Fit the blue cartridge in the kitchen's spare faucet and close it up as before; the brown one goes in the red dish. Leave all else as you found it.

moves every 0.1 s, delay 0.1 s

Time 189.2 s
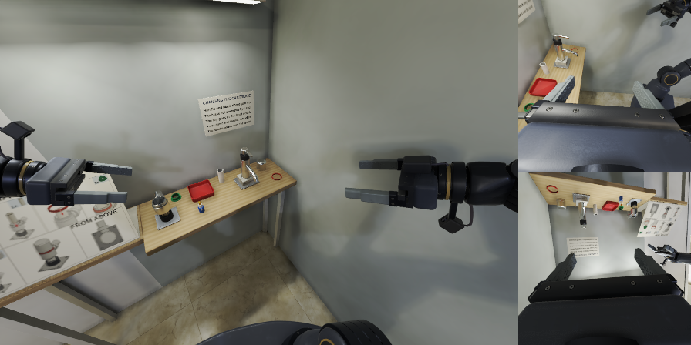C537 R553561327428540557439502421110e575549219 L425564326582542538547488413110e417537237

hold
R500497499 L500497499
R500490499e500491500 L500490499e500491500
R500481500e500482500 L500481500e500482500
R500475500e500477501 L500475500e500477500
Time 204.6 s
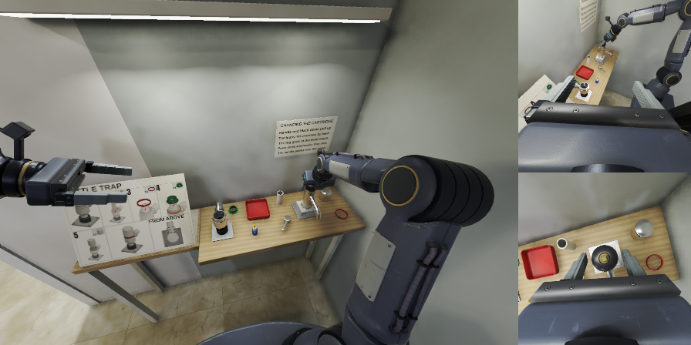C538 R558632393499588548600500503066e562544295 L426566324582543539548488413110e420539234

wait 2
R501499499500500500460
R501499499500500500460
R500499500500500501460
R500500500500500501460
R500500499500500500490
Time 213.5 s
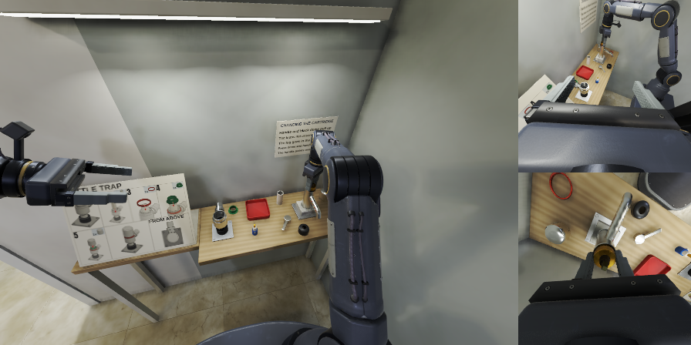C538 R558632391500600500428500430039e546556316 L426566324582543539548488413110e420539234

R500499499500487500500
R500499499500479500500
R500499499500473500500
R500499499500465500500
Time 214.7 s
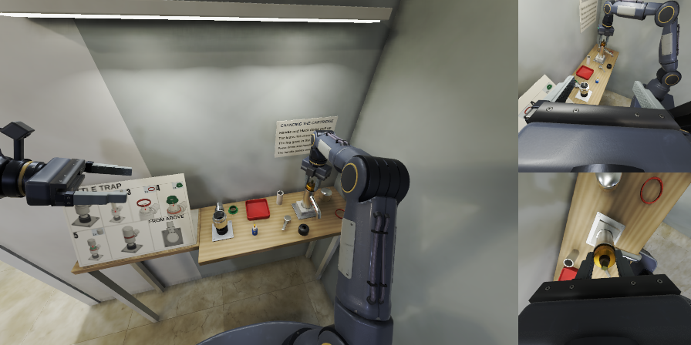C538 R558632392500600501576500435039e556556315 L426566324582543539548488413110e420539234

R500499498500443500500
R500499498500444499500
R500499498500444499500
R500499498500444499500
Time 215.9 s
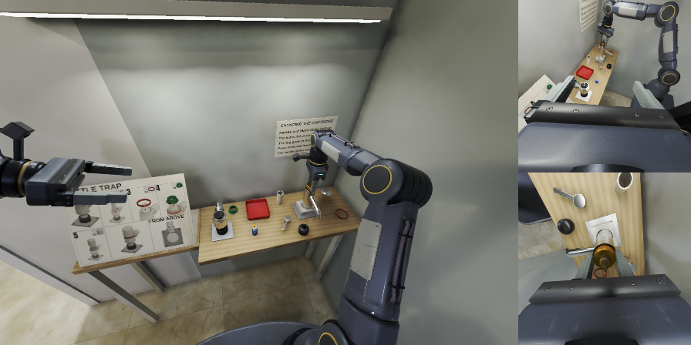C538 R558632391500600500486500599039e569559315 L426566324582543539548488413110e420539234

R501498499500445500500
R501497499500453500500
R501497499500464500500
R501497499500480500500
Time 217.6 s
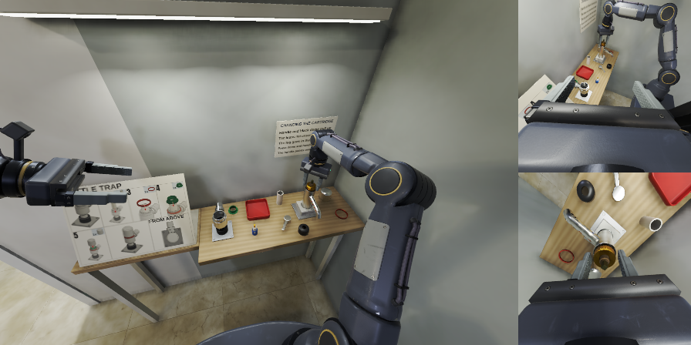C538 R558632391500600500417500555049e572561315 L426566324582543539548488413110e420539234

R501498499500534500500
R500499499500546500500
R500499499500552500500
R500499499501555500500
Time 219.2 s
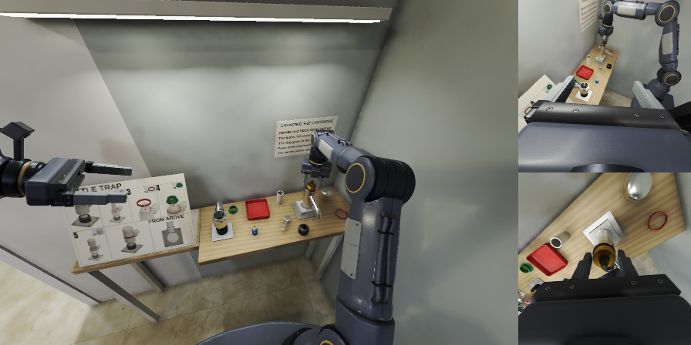C538 R558632391500600500592500462048e559556315 L426566324582543539548488413110e420539234

R500499499500557500500
R500500499500557500500
R500500499500556500500
R500499499500556500500
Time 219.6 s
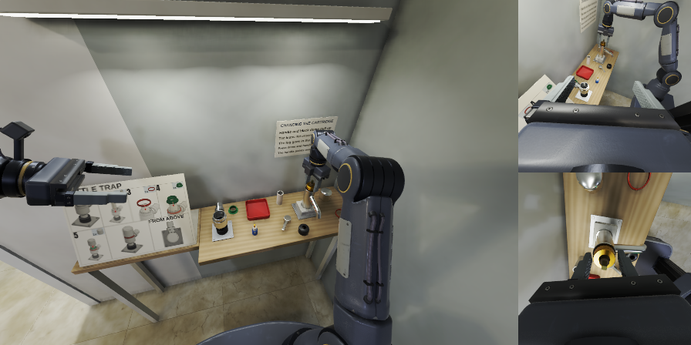C538 R558632391500600500536500407048e554556315 L426566324582543539548488413110e420539234

R501499499500556500500
R501500499501557500500
R500500499501552500500
R500499499500544500500
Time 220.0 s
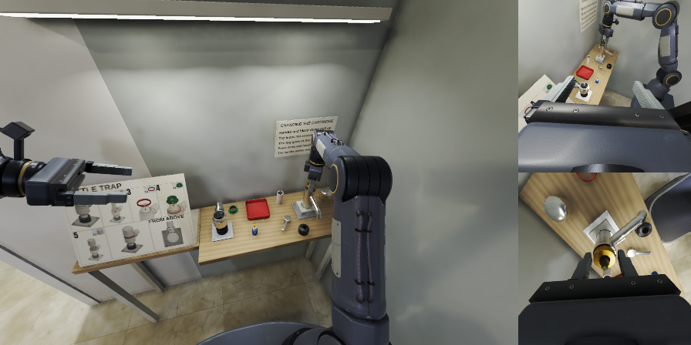C538 R558632391500600500467500405048e550556315 L426566324582543539548488413110e420539234

R500499499500530500500
R501500499500516500500
hold
hold
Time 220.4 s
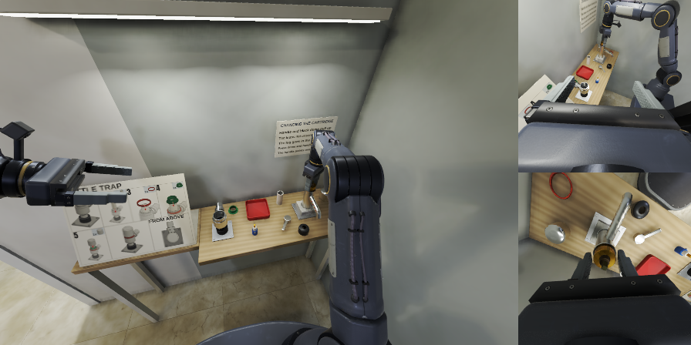C538 R558632391500600500428500431048e547556316 L426566324582543539548488413110e420539234

R500499499
R500499499500500500460
R500499499500500500460
R500499499500500500460
R501499499500500500460
R500499499500500500490
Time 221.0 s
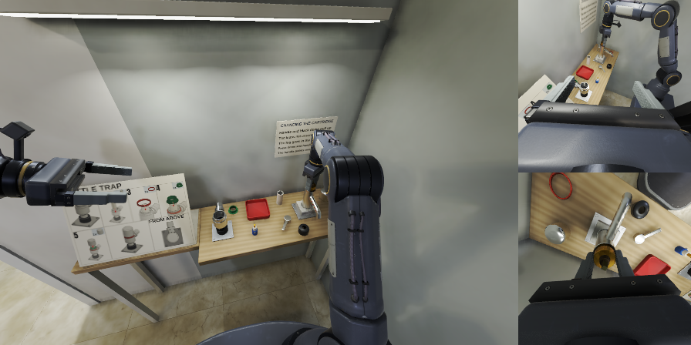C538 R558632391500600500428500431039e547556316 L426566324582543539548488413110e420539234

R500499499500500500490
R500499499500493500490
R500499499500481500500
R500499499500467500500
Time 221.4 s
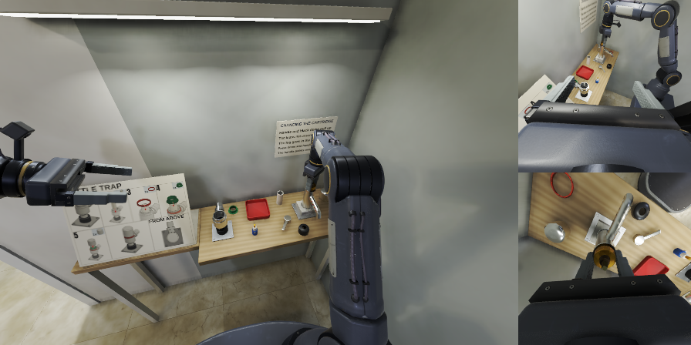C538 R558632391500600500433500426038e547556316 L426566324582543539548488413110e420539234

R500499499500454500500
R500499499500446500500
R500499499500444500500
R500499499500445500500
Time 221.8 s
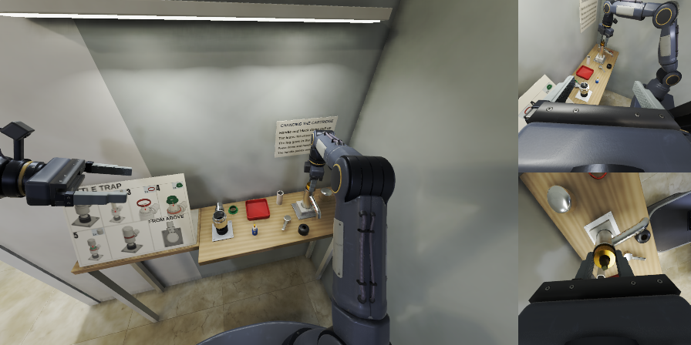C538 R558632392500600500493500400038e551556315 L426566324582543539548488413110e420539234

R500499499500444500500
R500499499500443500500
R500499498500444500500
R500499498500443500500
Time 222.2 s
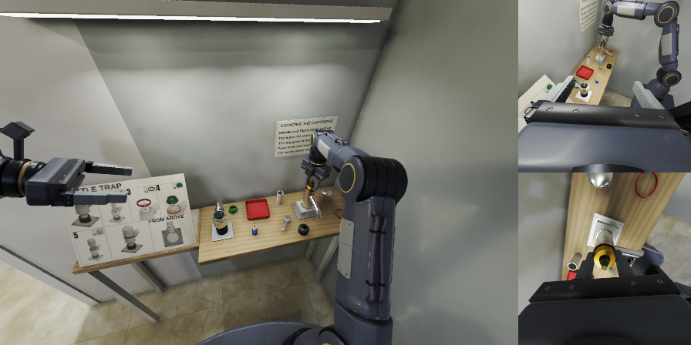C538 R558632392500600500567500426038e555556315 L426566324582543539548488413110e420539234

R500499498500443500500
R500499498500444500500
R500499498500444500500
R500499498500443500500
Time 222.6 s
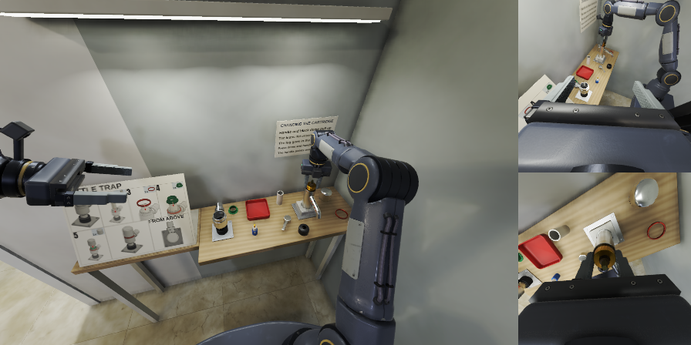C538 R558632391500600501600500496038e560556314 L426566324582543539548488413110e420539234

R501499498500443500500
R501499498500444500500
R501499498500444500500
R501499498500443500500
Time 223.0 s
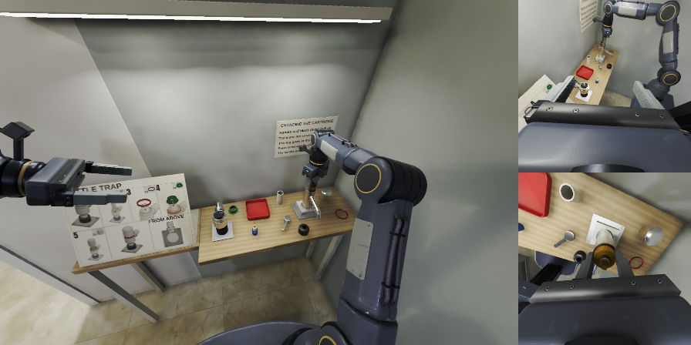C538 R558632391500600500571500570038e564557314 L426566324582543539548488413110e420539234

R501499498500444499500
R501498498500444499500
R501498499500444499500
R501498499500444500500
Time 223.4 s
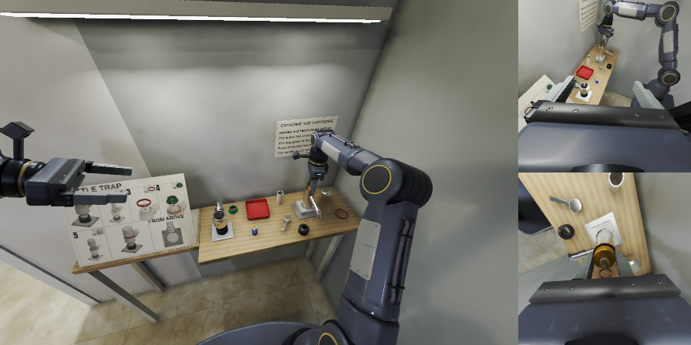C538 R558631391500600500499500600038e568559314 L426566324582543539548488413110e420539234

R501498499500444500500
R501497499500448500500
R501497499500456500500
R501497499500469500500
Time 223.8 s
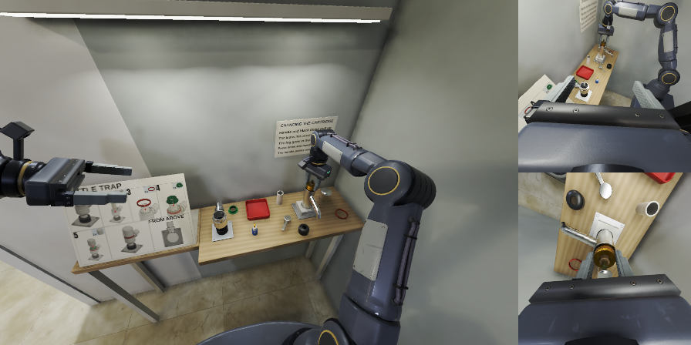C538 R558631391500600500436500577038e572560315 L426566324582543539548488413110e420539234

R501497499500485500500
hold
hold
R500499499500500500500
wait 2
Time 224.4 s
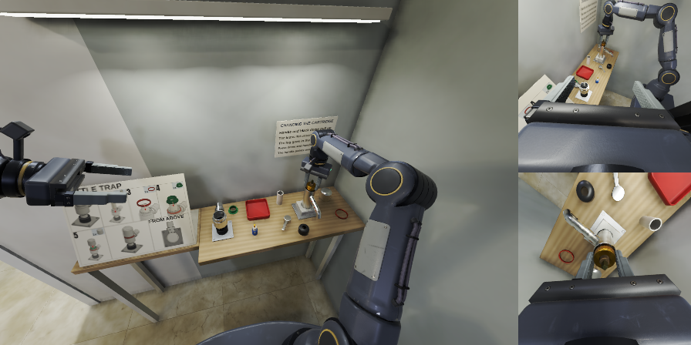C538 R558631391500600500417500555038e573561315 L426566324582543539548488413110e420539234

hold
R500499499500500500510
hold
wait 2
R500500499500501500500
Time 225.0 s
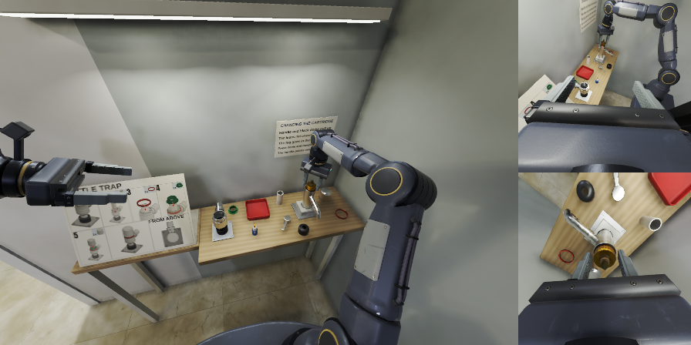C538 R558631391500600500417500555048e573561315 L426566324582543539548488413110e420539234

R501499499500510500500
R501498499500523500500
R500497499500538500500
R500498499500548500500
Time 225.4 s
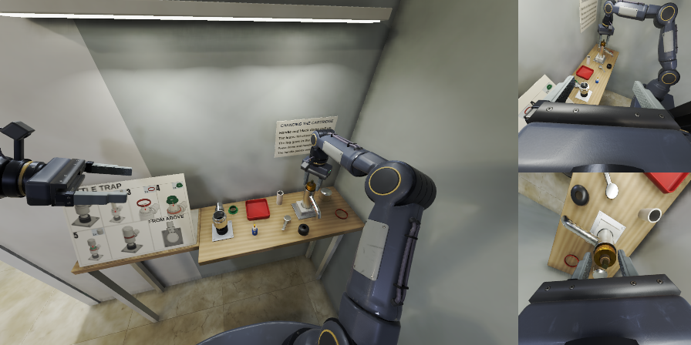C538 R558631391500600500431500572048e572561315 L426566324582543539548488413110e420539234

R500499499500554500500
R500500499500556500500
R500500498500556500500
R500499499500556500500
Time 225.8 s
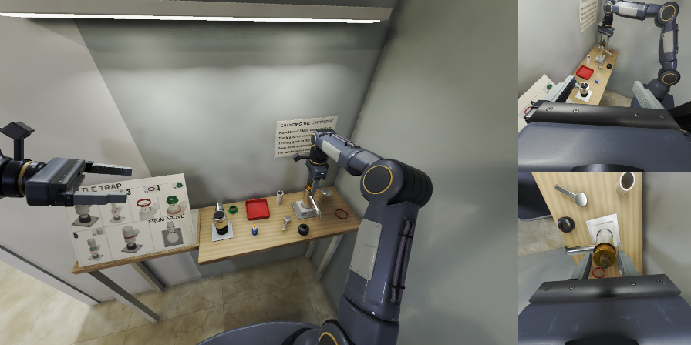C538 R558631392500600500491500600048e569559315 L426566324582543539548488413110e420539234

R501499499500556499500
R500499499500556500500
R500500499500556500500
R501499499500556500500
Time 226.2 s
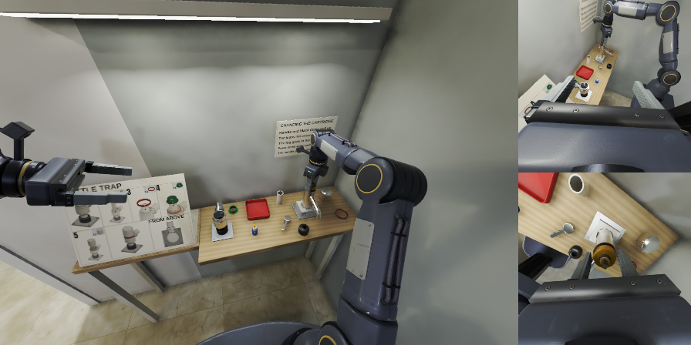C538 R558631391500600500573500569048e565558315 L426566324582543539548488413110e420539234

R500500499500556500500
R500499499500556500500
R500500499500556500500
R500499499500556500500
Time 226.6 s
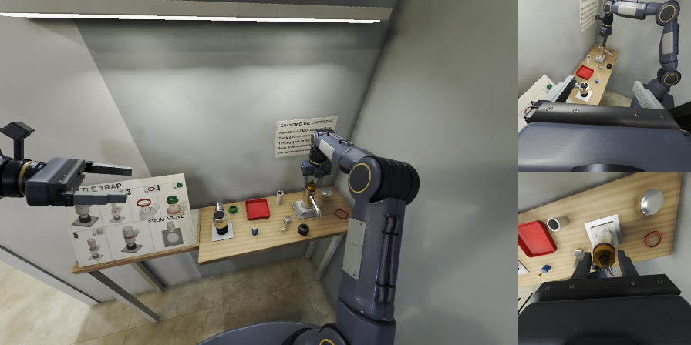C538 R558631391500600500600500505048e561557315 L426566324582543539548488413110e420539234

R500500499500556500500
R501500499500556500500
R500500499500556500500
R500499499500557500500
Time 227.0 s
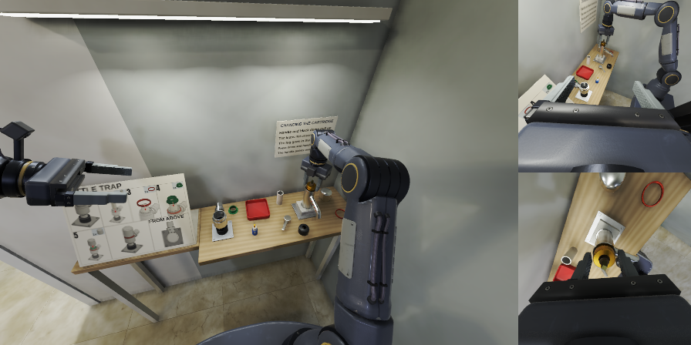C538 R558631391500600500565500424048e557556315 L426566324582543539548488413110e420539234

R500499499500556500500
R500499499501556500500
R501500499501556500500
R501500499500556500500
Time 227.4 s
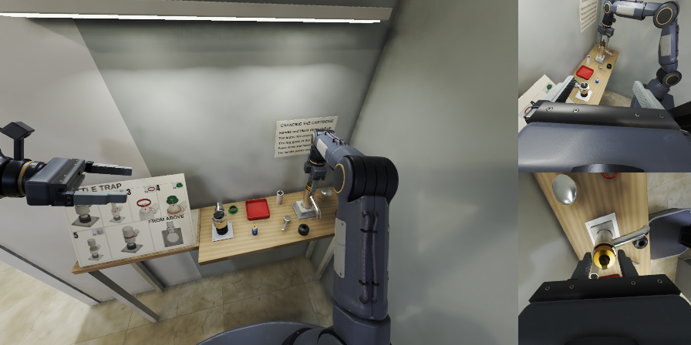C538 R558631391500600500492500400048e552555315 L426566324582543539548488413110e420539234

R500500499500550500500
R500499499500541500500
R500499499500526500500
R501499499500511500500
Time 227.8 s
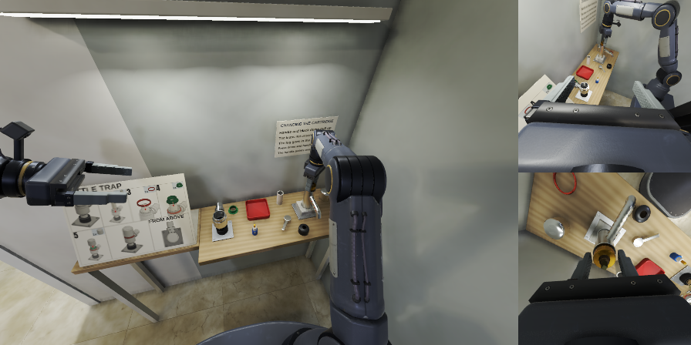C538 R558631391500600500432500427048e547556315 L426566324582543539548488413110e420539234

hold
R500499499500500500500
R500500499
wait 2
R501499499500500500460
R501499499500500500460
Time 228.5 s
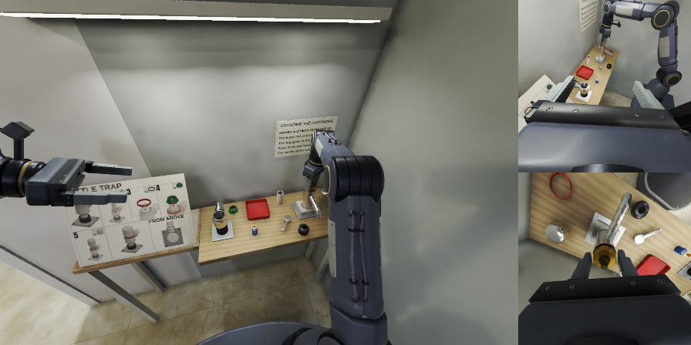C538 R558632391500600500428500430048e547556316 L426566324582543539548488413110e420539234

R500499499500500500460
R500499499500500500460
hold
hold
R500499499500496500500
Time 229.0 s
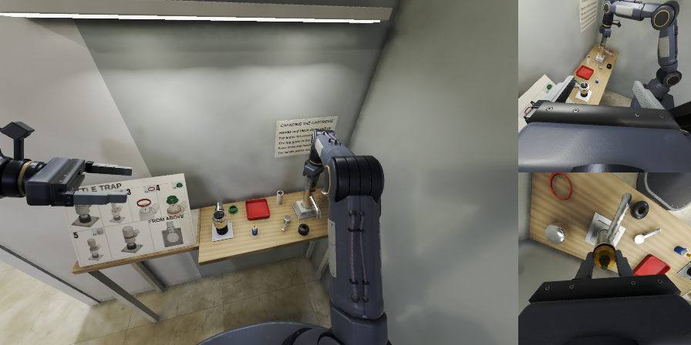C538 R558631391500600500428500430039e547556316 L426566324582543539548488413110e420539234

R500499499500484500500
R500499499500469500500
R500499499500456500500
R500499499500448500500
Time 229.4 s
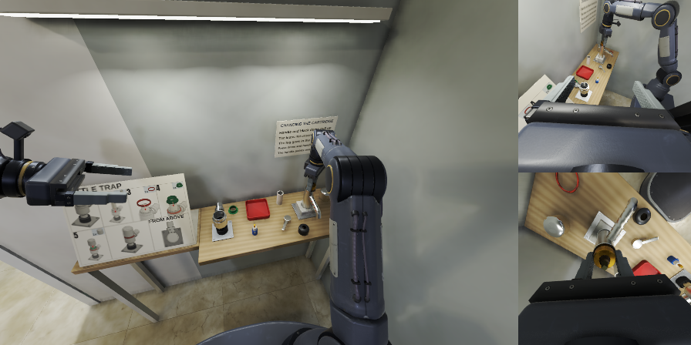C538 R558631391500600500445500416039e548556316 L426566324582543539548488413110e420539234

R500499499500445500500
R500499499500443501500
R500499499500444501500
R500499499500443500500
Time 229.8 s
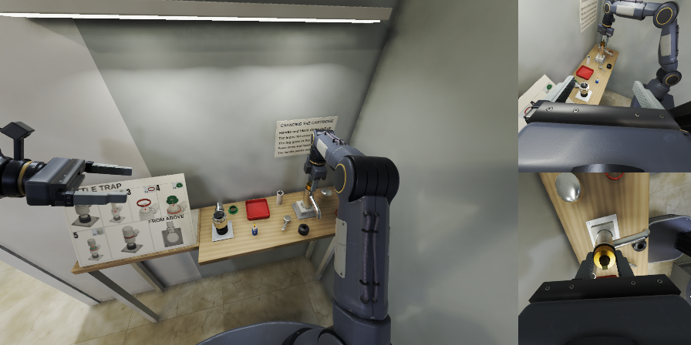C538 R558631392500600500518500402039e553556315 L426566324582543539548488413110e420539234

R500499498500445500500
R500499498500444501500
R500499498500443501500
R500499498500444500500
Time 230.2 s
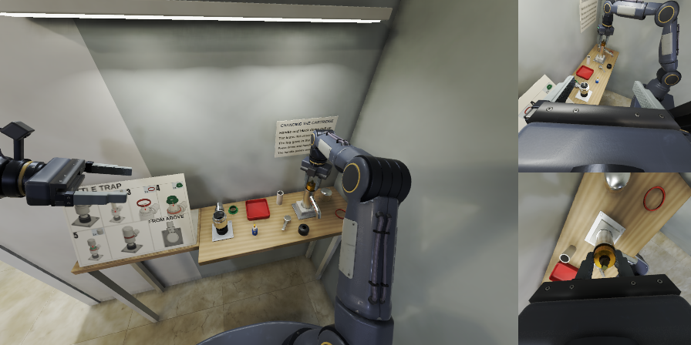C538 R558631392500600500578500437039e558556315 L426566324582543539548488413110e420539234

R500499498500443500500
R500499498500443501500
R500499498500443500500
R501499498500444500500
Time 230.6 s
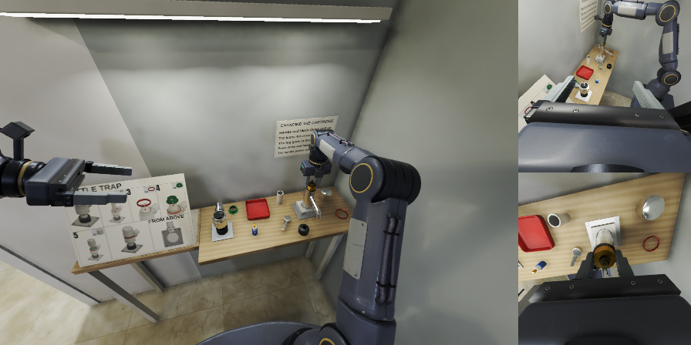C538 R558631392500600500599500513039e562557314 L426566324582543539548488413110e420539234

R501499498499444500500
R501499498500445500500
R501499498500445500500
R501499498499443500500
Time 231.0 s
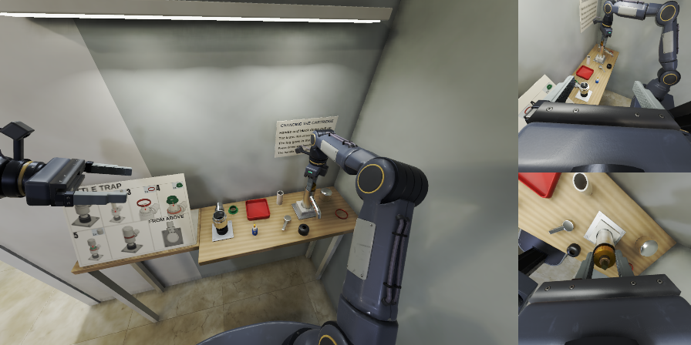C538 R558631392500600500551500586039e566558314 L426566324582542539548488413110e420539234

R501498498500443500500
R501498498500444500500
R501498499500444500500
R501498499500446500500
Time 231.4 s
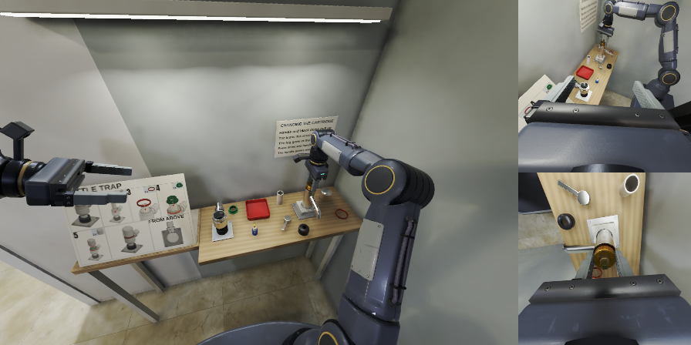C538 R558631391500600500474500596039e570559315 L426566324582543539548488413110e420539234

R501497499500454500500
R501497499500465500500
R501497499500481500500
hold
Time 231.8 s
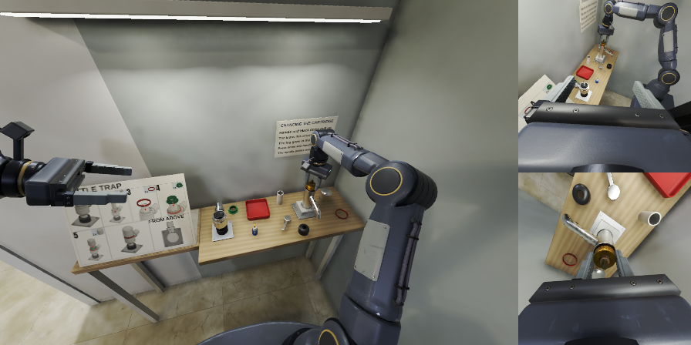C538 R558631391500600500423500564039e573561315 L426566324582543539548488413110e420539234

hold
R500499499500500500500
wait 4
R500499499500500500510
R500499499500500500509
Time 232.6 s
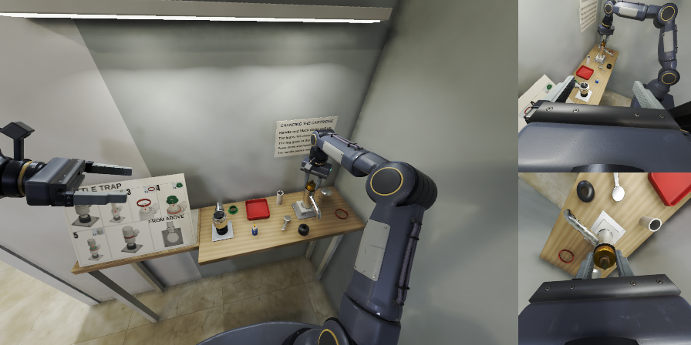C538 R558631391500600500416500555039e573561315 L426566324582543539548488413110e420539234

hold
hold
hold
hold
R501499499500508500500
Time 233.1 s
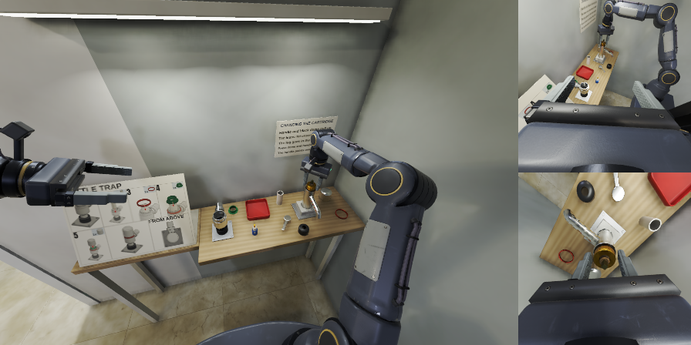C538 R558631391500600500416500555048e573561315 L426566324582543539548488413110e420539234

R501498499500521500500
R501498499500535500500
R500498499500547500500
R500499499500554500500
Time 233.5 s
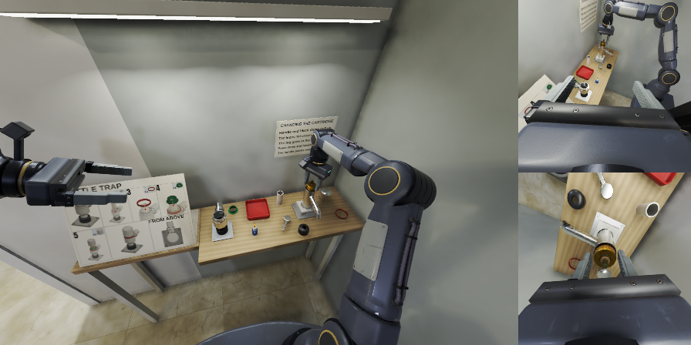C538 R558631391500600500441500581048e572560315 L426566324582543539548488413110e420539234

R500499499500557500500
R500500499500556500500
R500499499500556500500
R500499499500555500500
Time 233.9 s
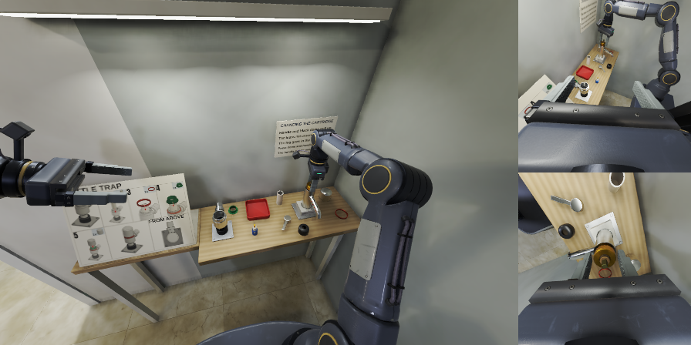C538 R558631391499600500517500599048e568559315 L426566324582543539548488413110e420539234

R500499499500557500500
R500500499500556500500
R501500499500555500500
R500500499500556500500
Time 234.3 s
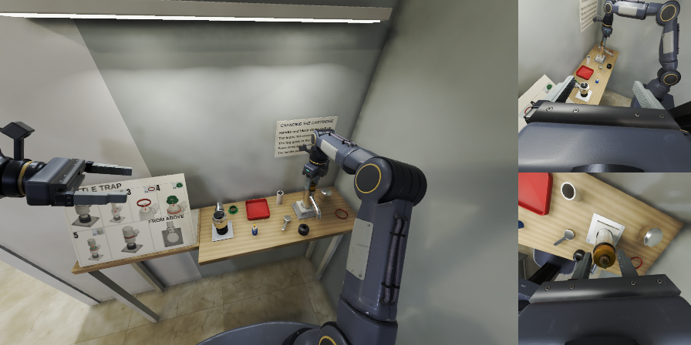C538 R558631392500600500583500556048e564557314 L426566324582543539548488413110e420539234

R500499499500557500500
R500499499500556500500
R500499499500556500500
R501500499500556500500
